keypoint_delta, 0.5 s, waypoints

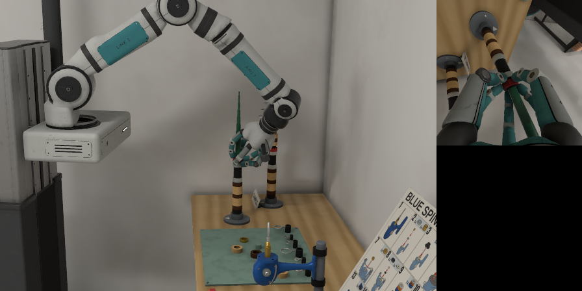R 71 480 1729, -50 75 43, -56 -66 50, 26, tips 0 -20 146, 20 -6 146, 13 18 147, -13 16 146, -19 -6 146. Camera 681, 0 25 97, 100 -1 0

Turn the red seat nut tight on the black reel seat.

R448501472571489553615511552t500507497i487505493m493490494r508489493l512503494
